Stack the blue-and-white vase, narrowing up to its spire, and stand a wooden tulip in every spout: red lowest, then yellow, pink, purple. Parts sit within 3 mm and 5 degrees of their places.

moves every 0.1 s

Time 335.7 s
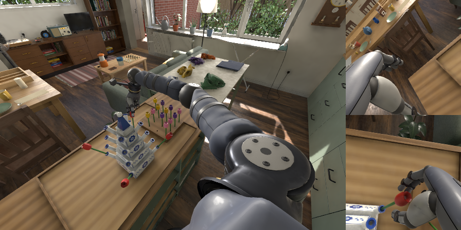C543 R442627389506583445450550571039t515520625i524573625m506574626r490542558l478541553e518571353 L363563261500600500572500431096t515512623i521394624m504394625r487393622l472396602e378559176 E454543

R499486509r500499503l501499506
R499481513503499501500i500502500r500500502
R501480513507496502500
R506481514510493503500r500500502
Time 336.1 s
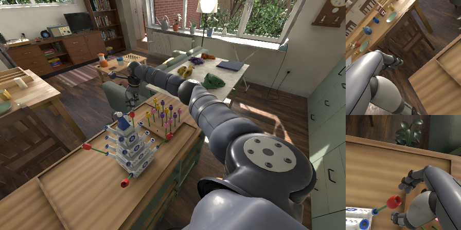C543 R442618394506587451447544572046t515516625i524577625m506577625r490541562l478540558e517568353 L363563261500600500572500431096t515512623i521394624m504394625r487393622l472396602e378559176 E454543

R514483515513491503500r500500502l500500501
R520488514515490504500r500500502
R525494512515490505500r500500502
R527503508515490505500
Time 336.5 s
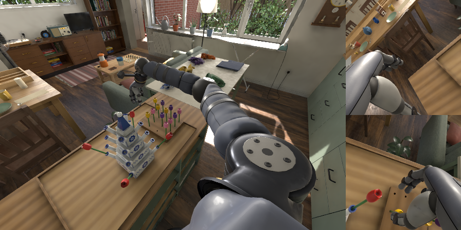C543 R451615401506596472434525571046t515516625i524577625m506577625r490541565l478540559e530567356 L363563261500600500572500431096t515512623i521394624m504394625r487393622l472396602e378559176 E454543

R527511505515490505500
R524519501515491504500r500499501e542506497
R519527499514491504500e536507495
R512530497511492504500
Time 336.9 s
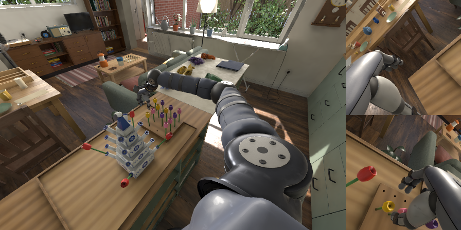C543 R460624402502600494423506564046t515516625i524577625m506577625r490540566l478540559e548570355 L363563261500600500572500431096t515512623i521394624m504394625r487393622l472396602e378559176 E454543

R506527498509494503500
R502518499506496502500
hold
hold
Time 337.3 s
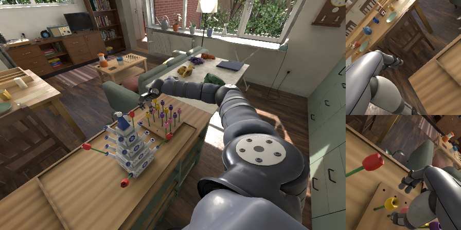C543 R460630402500600501420499560046t515516625i524577625m506577625r490540566l478540559e552573353 L363563261500600500572500431096t515512623i521394624m504394625r487393622l472396602e378559176 E454543

R501501499t500501500i500499500m500499500
R501511500499500499500t500506500i500495500m500495500
R500521500
R499523500t500506500i500495500m500495500
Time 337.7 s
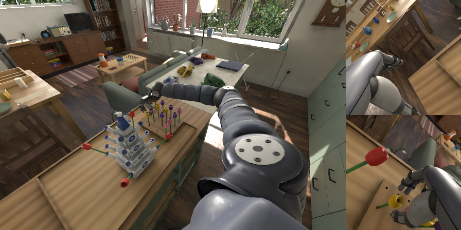C543 R461635402501600500420500560039t515520625i524573625m506574625r490540566l478540559e551574353 L363563261500600500572500431096t515512623i521394624m504394625r487393622l472396602e378559176 E454543

R500520500t500505500i500495500m501495500
R500512499t500505500i500495500m501495500
Rt500505500i500495500m500495500
Rt500505500i500495500m500495500
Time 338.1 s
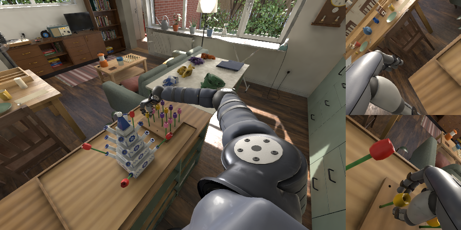C543 R461640402501600500420500560027t515526625i524568625m507568625r490540566l478540559e551576353 L363563261500600500572500431096t515512623i521394624m504394625r487393622l472396602e378559176 E454543

Rt500506500i500495500m500495500
Rt500503500i500495500m500495500
Rt500504499i500499500m500499500
Rt501511497i499497499m500496498r500501498l501500499
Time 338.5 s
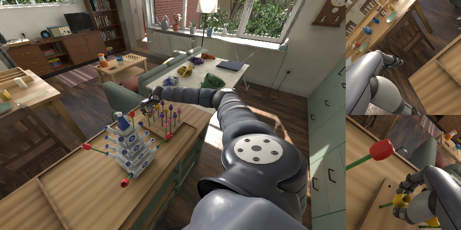C543 R461640402500600500420500560022t515527625i524564626m507565626r490540566l478540559e551576353 L363563261500600500572500431096t515512623i521394624m504394625r487393622l472396602e378559176 E454543

Rt501518495i499494498m499494497r500500497l501500497
Rt501518494i498492497m499491496
Rt501518494i498490497m499490496r500500497
R500498500r500500497l501501498
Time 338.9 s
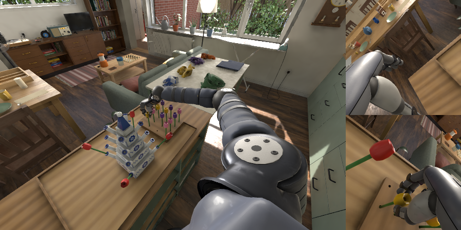C543 R461640402501600500420500560020t515530624i523564625m506565625r490540562l479540556e551576353 L363563261500600500572500431096t515512623i521394624m504394625r487393622l472396602e378559176 E454543

R500489500l501501498
R500478500t501513497i499494499m500493498r500500497l500501498
R501467499500499500500l500500498
R502460497500496499500r500501497l500500498
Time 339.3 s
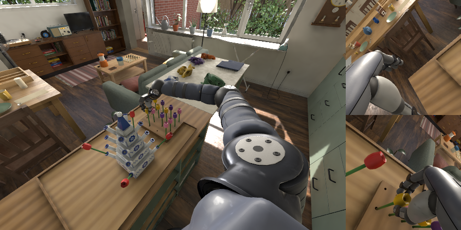C543 R461632402500600500420500560020t515529625i523564626m506565626r490540560l479541554e552574353 L363563261500600500572500431096t515512623i521394624m504394625r487393622l472396602e378559176 E454543

R506455491502491497500i499493498l500501498e510480502
R510453485504486496500e516479500
R512454479504483495500t501514496r500501498l500501498e516482499
R513455476504482495500t501516496i499492498m500492497e516483498
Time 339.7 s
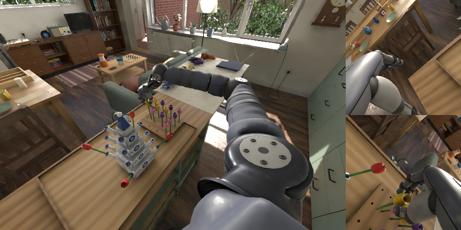C543 R465610395506600507409503541020t515529625i523564626m506565626r490541557l478542551e558566353 L363563261500600500572500431096t515512623i521394624m504394625r487393622l472396602e378559176 E454543

R513458475504482495500t501517494i499491497m500491496r500501499
R513460474504482495500t501518494r500502499
R512463472504481495500
R512464471504481495500
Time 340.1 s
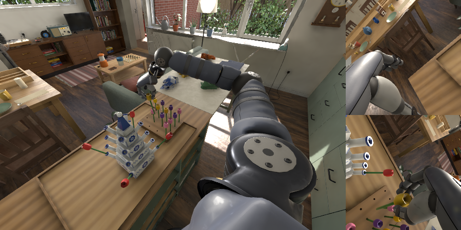C543 R471593384510598516401507516020t515529624i524563625m506565625r490543556l478542551e564560352 L363563261500600500572500431096t515512623i521394624m504394625r487393622l472396602e378559176 E454543

R510466469504482495500
R510468468503482494500
R509470466503482494500
R508471464504482495500
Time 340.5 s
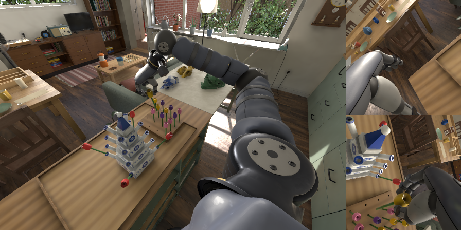C543 R475581372512596524401514493019t515529624i524563625m506565625r490543556l478542551e566556351 L363563261500600500572500431096t515512623i521394624m504394625r487393622l472396602e378559176 E454543

R507473462504482495500
R506476461504482495500
R504480458504482495500e493490502
R502484456504482494500e490491504
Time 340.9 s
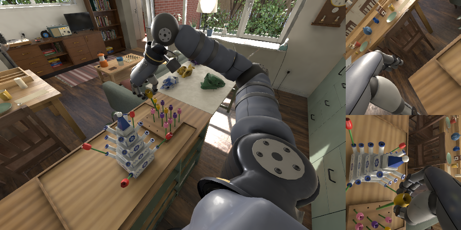C543 R478569353510593535409523465019t515529624i524563625m506565625r490543556l478542551e565552352 L363563261500600500572500431096t515512623i521394624m504394625r487393622l472396602e378559176 E454543

R500489454504482494500e486492505
R497493453504482495500e482493506
R495499452504482495500e476492506
R492505452503482495500
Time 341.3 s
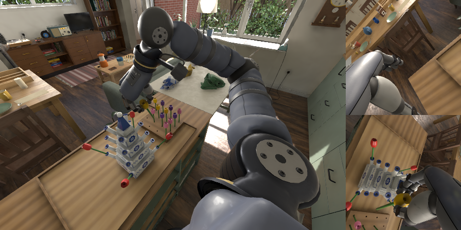C543 R477567336507590543421532447019t515529624i524563625m506565625r490543556l478542551e557549354 L363563261500600500572500431096t515512623i521394624m504394625r487393622l472396602e378559176 E454543

R490512452503482494500t501516495i499493498
R487517453504483495500t501514496i499494498m500492497
R484523454504483495500t501513497m500493498
R482528456504482495500
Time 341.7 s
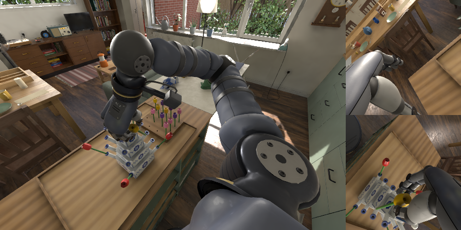C543 R471576313501586551444543429020t515529625i524563625m506565625r490543556l478542551e540548357 L363563261500600500572500431096t515512623i521394624m504394625r487393622l472396602e378559176 E454543

R480533460504483495500
R479537464503484496500t501514496m500493497
R480539468503485496500t501516495i498493498m500492496
R481539473503486497500t501518495m500491496e460515492
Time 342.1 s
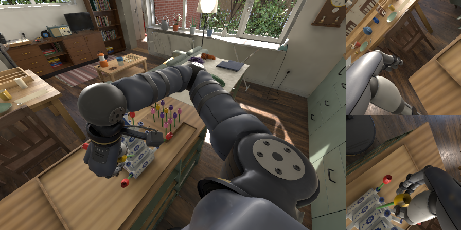C543 R462592298495583556465550421020t515529625i524563625m506565625r490543556l478542551e518553355 L363563261500600500572500431096t515512623i521394624m504394625r487393622l472396602e378559176 E454543

R485533482502489498500t501518494i498492497
R490524491501492499500i499492498
R495513497
R499504500500499500500t501513497i499494499m500493498
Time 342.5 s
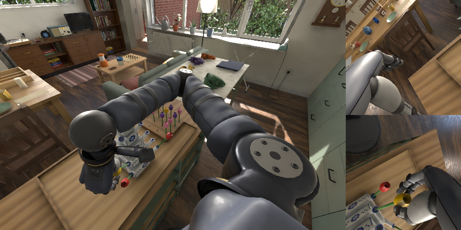C543 R458600295491582556473552419019t515530624i524563625m506565625r490543556l478542551e510557352 L363563261500600500572500431096t515512623i521394624m504394625r487393622l472396602e378558176 E454543

hold
hold
R500504503499499501500i499494498
R500508505499498502500
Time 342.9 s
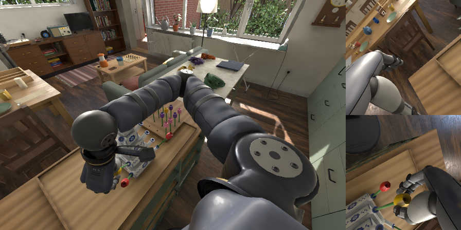C543 R458601295490582556473552419020t515529625i524563626m506565626r490543556l478542551e511558353 L363563261500600500572500431096t515512623i521394624m504394625r487393622l472396602e378558176 E454543

R501511507
R500511508
R499513510
R498515511
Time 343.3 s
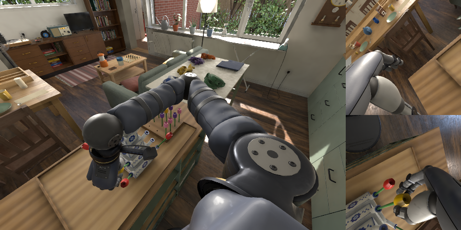C543 R457606299488582555474551418020t515529625i524563625m506565626r490543556l478542551e515561354 L363563261500600500572500431096t515512623i521394624m504394625r487393622l472396602e378558176 E454543

R498514510
R499512508
hold
R500502501
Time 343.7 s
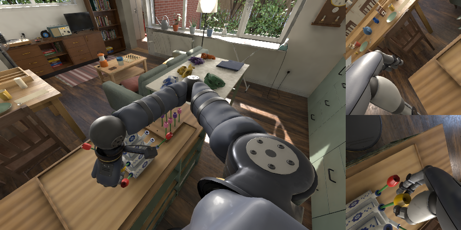C543 R457611302488582555474551418020t515529625i524563625m506565626r490543556l478542551e518564354 L363563261500600500572500431096t515512623i521394624m504394625r487393622l472396602e378558176 E454543

hold
hold
hold
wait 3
R500499499t500508498i499496499m500495498
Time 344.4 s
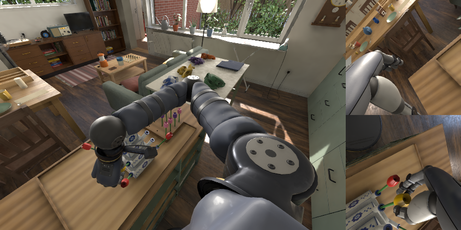C543 R457611302488582555474551418020t515529625i524563625m506565626r490543556l478542551e518564354 L363563261500600500572500431096t515512623i521394624m504394625r487393622l472396602e378558176 E454543

Rt500502500i500499500m500499500
Rt500499500i500501500m500501500
Rt500498500i500503500m500503500
Rt500497500i500504500m500504500
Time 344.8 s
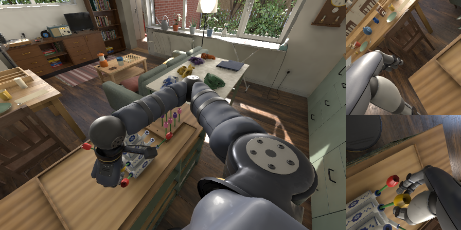C543 R457611302488582555474551418025t515527625i524565626m506567626r490543556l478542551e518564354 L363563261500600500572500431096t515512623i521394624m504394625r487393622l472396602e378558176 E454543

Rt500495500i500505500m500505500r500499501l500500501
R500498499t500489500i500511500m500511500r500498504l500498504
R501491494m500508500l501497504
R503483489r500498507l500499504
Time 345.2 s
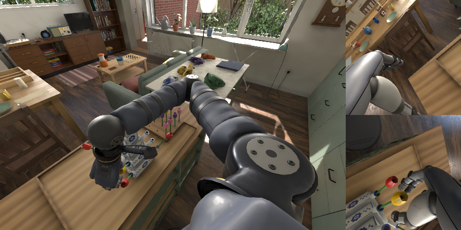C543 R457608300488583555474551418044t515517625i524576626m506577626r490541559l478539554e517563354 L363563261500600500572500431096t515512623i521394624m504394625r487393622l472396602e378558176 E454543

R505477492499503501500l500500502
R507474499497506501500r500500504l500500502
R512470513496509502500t500500499r500500502
R517467527495512503500r500500502l501500502
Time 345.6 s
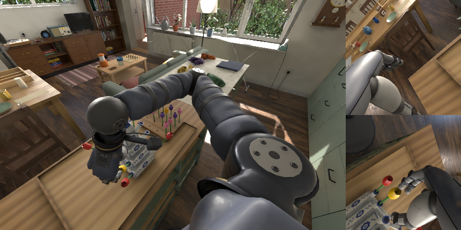C543 R461596303491585553464547419046t515516625i524577626m506577626r490540564l478539556e520558355 L363563261500600500572500431096t515512623i521394624m504394625r487393622l472396602e378558176 E454543

R520470539494514503500
R521477546494516503500l500500502
R520484550494517504500
R518490552494517504500e560499494
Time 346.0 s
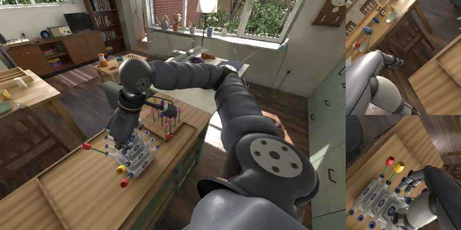C543 R469588319497589546446538425046t515516624i524577626m506577626r490540566l478540558e544556356 L363563261500600500572500431096t515512623i521394624m504394625r487393622l472396602e378558176 E454543

R516496553493517503500l501500501e551498490
R515500553493517503500e545501489
R515505553494517504500
R514508552494517504500
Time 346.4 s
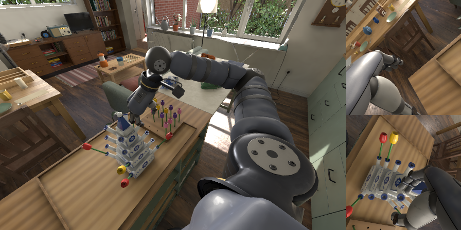C543 R476588345504594535424526440046t515516624i524577626m506577626r490540566l479539559e565556352 L363563261500600500572500431096t515512623i521394624m504394625r487393622l472396602e378559176 E454543

R513511552494518504500
R512514552494518504500
R511517551494517504500
R510520551493517504500
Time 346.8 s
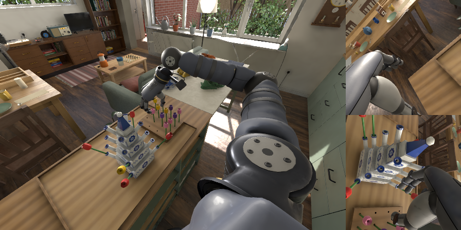C543 R481595367506597524410516460046t515516624i524577626m506577626r490540566l479540559e573558348 L363563261500600500572500431096t515512623i521394624m504394625r487393622l472396602e378559176 E454543

R510523550493517504500
R510525550494517504500
R509527548495517504500
R508529547495516504500
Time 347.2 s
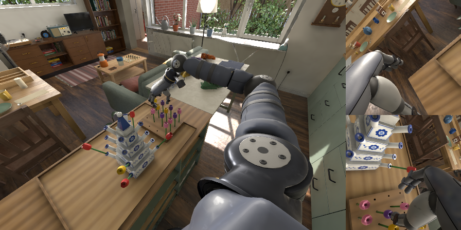C543 R485606388505599513402507483046t515516624i524577626m506577626r490540566l479540559e574561348 L363563261500600500572500431096t515512623i521394624m504394625r487393622l472396602e378559176 E454543

R507532546494515504500
R506534544494514503500e484510506
R506536540495514503500e483511506
R505536536496513503500e481513506
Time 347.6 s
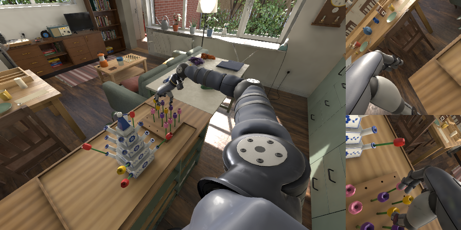C543 R488619404502600503400502502046t515516624i524577626m506577626r490540566l479540559e567565350 L363563261500600500572500431096t515512623i521394624m504394625r487393622l472396602e378559176 E454543

R503533526497510502500e484514503
R501526515499506502500e488511503
R500515506500503501500
hold
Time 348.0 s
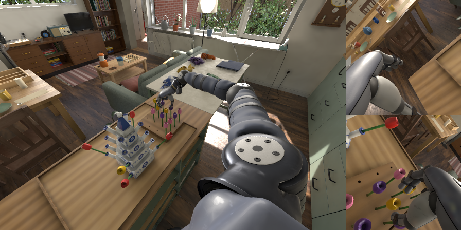C543 R489631412500600500401500512046t515516624i524577626m506577626r490540566l479540559e562570351 L363563261500600500572500431096t515512623i521394624m504394625r487393622l472396602e378559176 E454543

hold
R500499499500500500500
R500500500
R500505501t500505501i500495500m500494500
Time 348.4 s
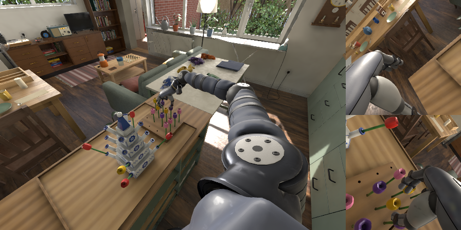C543 R489631412500600500401500512046t515516624i524577626m506577626r490540566l479540559e562570351 L363563261500600500572500431096t515512623i521394624m504394625r487393622l472396602e378559176 E454543

R500515502
R500521502t500505500i500494500m501494499
R499522501t500506500i500494500m501494500
R500517500t500505500i500494500m500494500
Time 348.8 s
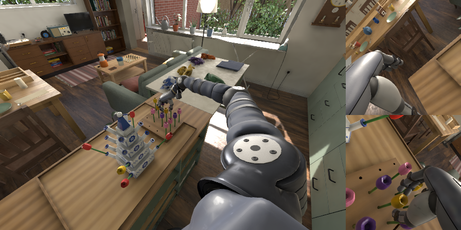C543 R489638413500600500401500512034t515522625i524570626m507570625r490540566l479540559e560573351 L363563261500600500572500431096t515512623i521394624m504394625r487393622l472396602e378559176 E454543

R500508500t500505500i500494500m500495500
Rt500505500i500494500m500494500
Rt500506500i500494500m500494500
Rt500501500i500494500m500494500
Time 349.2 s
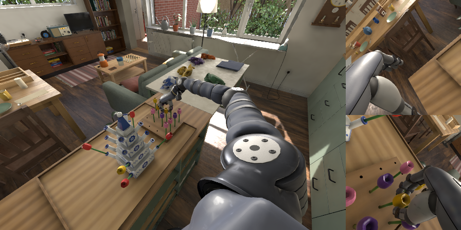C543 R489640413500600500401500512022t515526625i524563626m507563626r490540566l479540559e559574351 L363563261500600500572500431096t515512623i521394624m504394625r487393622l472396602e378559176 E454543

Rt501507498i499497499m500498498
Rt501514496i499495498m500496497r500500498l500500498
Rt502522493i498494497m499494496r500500497
Rt502519494i498492497m499492497l500500497
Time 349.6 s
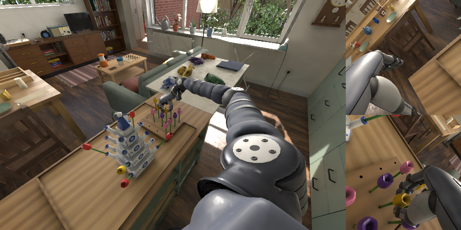C543 R489641413500600500401500512021t515528624i524563626m507564625r490540564l479540558e559574351 L363563261500600500572500431096t515512623i521394624m504394625r487393622l472396602e378559176 E454543

Ri498490497m499491497r500500497
Rt502517495r500500497l501500498
R500495500l501501498
R500485500r500500497l500501498
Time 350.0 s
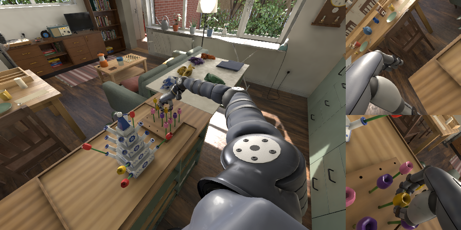C543 R489640413500600500401500512020t515529624i524564626m506563625r491540561l479540555e559574351 L363563261500600500572500431096t515512623i521394624m504394625r487393622l472396602e378559176 E454543

R500472500
R499460499500501499500r499501497l500500498
R496451499501502497500
R489447499501502496500l500501498e498479504
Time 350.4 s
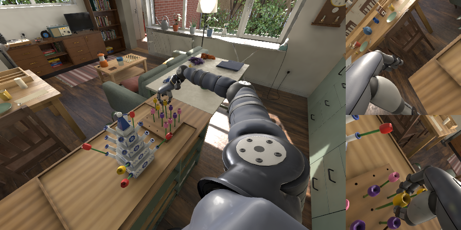C543 R487621412502600501401502514020t515529624i524563626m506563625r490541558l479541553e562568352 L363563261500600500572500431096t515512623i521394624m504394625r487393622l472396602e378559176 E454543

R482448497501503495500e492480505
R474452494502503495500r500501499e485482507
R467457490502503494500
R461462484502504494500
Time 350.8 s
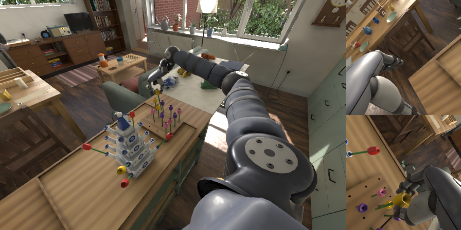C543 R476601409510599503402510519020t515529624i524563626m506563625r490541557l478542552e556560354 L363563261500600500572500431096t515512623i521394624m504394625r487393622l472396602e378559176 E454543

R458469479502504494500r500501499l500500499
R456475474503504494500
R455481471503504493500
R455486468503504493500e464487503 Le500500499
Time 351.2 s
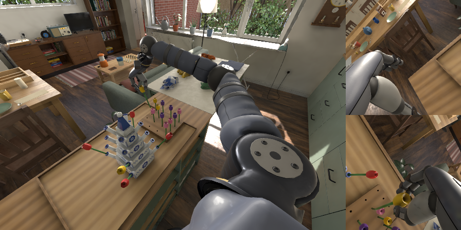C543 R457591398520598506405518525020t515529624i524563626m506563625r490542556l478542551e543556357 L363563261500600500572500431096t515512623i521394624m504394625r487393622l472396602e378559176 E454543

R456491465502504493500e462488501
R457494463502505493500e460488499
R458497462503505493500
R458499461503505493500
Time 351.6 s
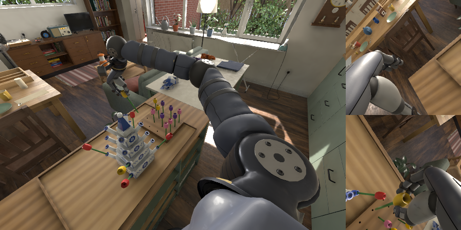C543 R442589384530595508409526532020t515529624i524563626m506563625r490542556l478542551e526551356 L363564261500600500572500431096t515512623i521394624m504394625r487393622l472396602e378559176 E454543

R460504460503504493500
R460505459503504493500
R462507458503505493500e453494484
R463508458502505493500t501517496r500501500e450493479
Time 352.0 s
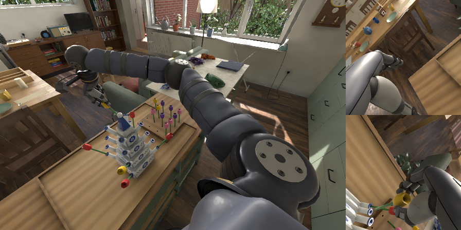C543 R423592364542590510416535541020t515529624i524563626m506563625r490542556l478542551e506549351 L363564261500600500572500431096t515512623i521394624m504394625r487393622l472396602e378559175 E454543

R464509458502504493500
R465511457503504493500
R466512457503504493500
R469515457502504494500
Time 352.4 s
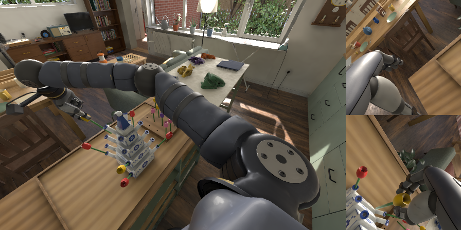C543 R409595345552585510422542547020t514528625i524563626m506563625r490543556l478542551e485547338 L363562261500600500572500431096t515512623i521394624m504394625r487393622l472396602e378558176 E454543

R474514462502503495500
R481513471502502496500
R489510482501502498500
R496505493
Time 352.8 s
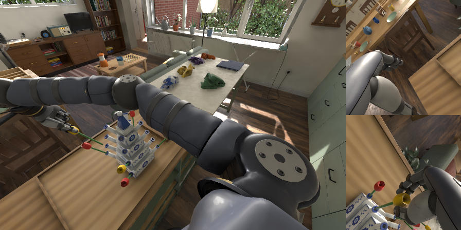C543 R402600335557582510426545551020t514528625i524563626m506563625r490543556l478542551e473550327 L363562261500600500572500431096t515512623i521394624m504394625r487393622l472396602e378558177 E454543

hold
R501499501
hold
hold
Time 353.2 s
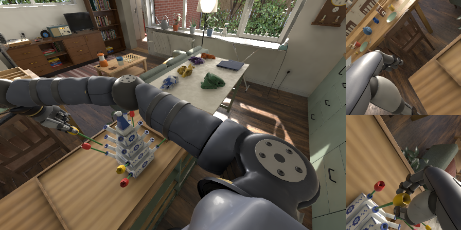C543 R401600334556582510426544551020t514528625i524563626m506563625r490543556l478542551e472550326 L363562261500600500572500431096t515512623i521394624m504394625r487393622l472396602e378558176 E454543

R502504499502499499500
R505508499503498498500
R507510500502498499500
R508510502
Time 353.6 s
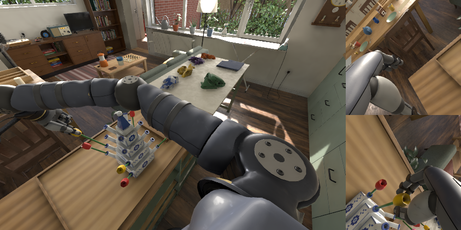C543 R404603335557581513426544550020t514528625i524563626m506563625r490543556l478542551e473551327 L363562261500600500572500431096t515512623i521394624m504394625r487393622l472396602e378558176 E454543

R510513502
R511516502
R511515502
R509511501
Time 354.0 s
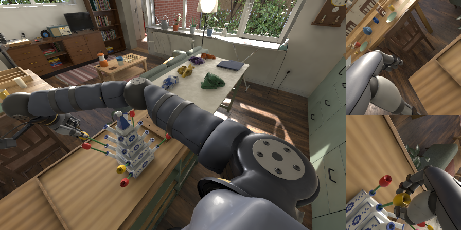C543 R407608335557581513426544550020t514528625i524563626m506563625r490543556l478542551e477555332 L363562261500600500572500431096t515512623i521394624m504394625r487393622l472396602e378558176 E454543

R505506500
hold
hold
hold
R499499500t501509498i499495499m500496499
